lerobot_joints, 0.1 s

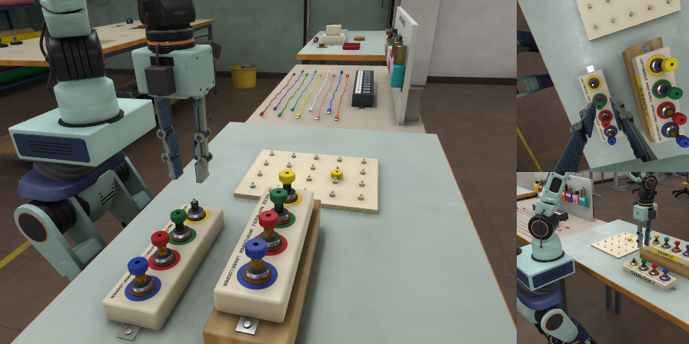R joints 50 18 20 109 -7 54 66, 402 -242 1019, 0 0 -100, 100 -4 0, 34. Torso joints 369. Base. Camera 661 -720 1277, -26 85 -46, 96 27 -3
{"j1.pos": 49.6, "j2.pos": 18.3, "j3.pos": 19.5, "j4.pos": 108.6, "j5.pos": -7.3, "j6.pos": 54.3, "j7.pos": 65.7, "grip.pos": 25, "t1.pos": 369.4, "forward.pos": 0.0, "left.pos": 0.0, "turn_left.pos": 0.0}

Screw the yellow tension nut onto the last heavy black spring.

{"j1.pos": 48.7, "j2.pos": 17.9, "j3.pos": 21.6, "j4.pos": 107.5, "j5.pos": -7.8, "j6.pos": 56.0, "j7.pos": 59.4, "grip.pos": 25, "t1.pos": 369.4, "forward.pos": 0.0, "left.pos": 0.0, "turn_left.pos": 0.0}
